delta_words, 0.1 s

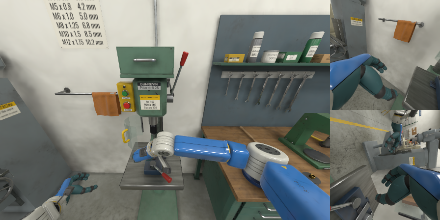R -102 465 393, 0 84 54, -100 6 -8, 36, tips 15 21 125, 21 72 126, 4 73 125. L -345 518 310, 43 64 63, 83 0 -57, 66, tips 15 -6 124, 21 -87 126, 5 -88 126. Base. Head 0 26. Camera 1613, 0 44 90, 100 0 0

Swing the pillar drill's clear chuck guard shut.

R left 26 up 21 away 2 tipaway 8 cw 5 tipright 1 close 1t500500500i500500500m500500500 L right 0 tipaway 0 close 1t500501500 B500500500 E500500
